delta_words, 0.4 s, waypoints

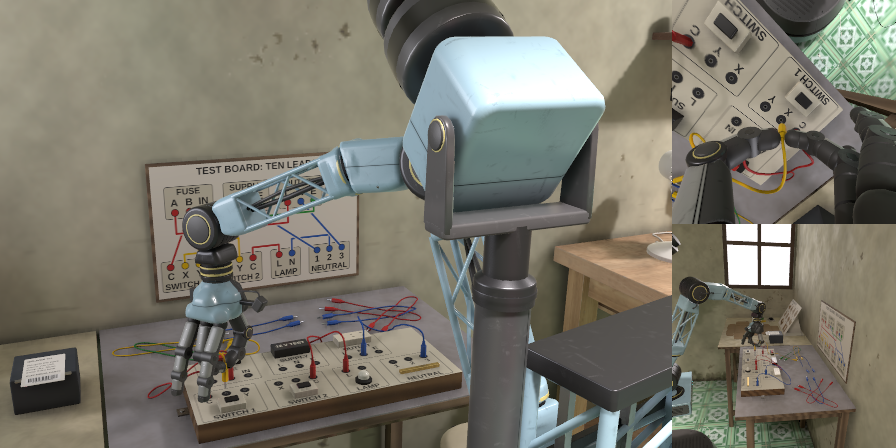R -213 602 1129, 4 100 -7, -49 -4 -87, 4, tips 0 -16 159, 30 95 176, 0 11 161, -30 96 176. Camera 1519, 0 27 96, 100 0 0

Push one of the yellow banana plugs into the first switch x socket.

R right 1 down 10 tipaway 2 tipleft 1 close 4t500516490i500500500m500475483r500500500
